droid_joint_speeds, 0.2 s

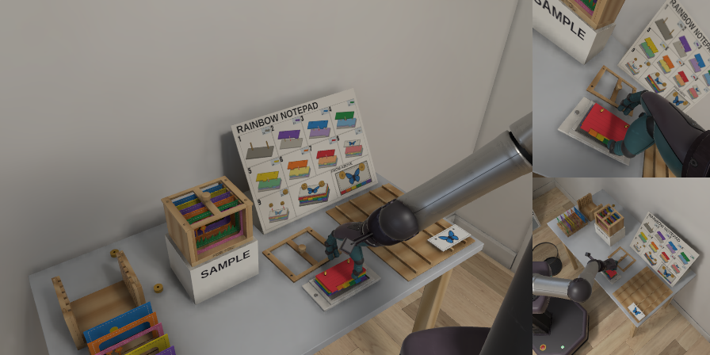R joints 17 68 47 114 36 -30 -83, 472 229 60, 0 0 -100, 78 63 0, 59, tips 15 10 124, 24 84 125, 6 84 125, -10 40 65, -22 40 58. Torso joints 735. Base. Camera -268 314 811, 81 10 -57, 12 -99 -1

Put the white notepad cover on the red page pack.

[0.28, -0.32, -0.10, -0.02, 0.15, 0.48, -0.21, 0.39, 0.000, 0.000, 0.000, 0.000, 0.000, 0.000, 0.000, 0.000, 0.000, 0.000, 0.000, 0.000, 0.004, -0.003, 0.007, -0.003, 0.000, 0.000, 0.00]
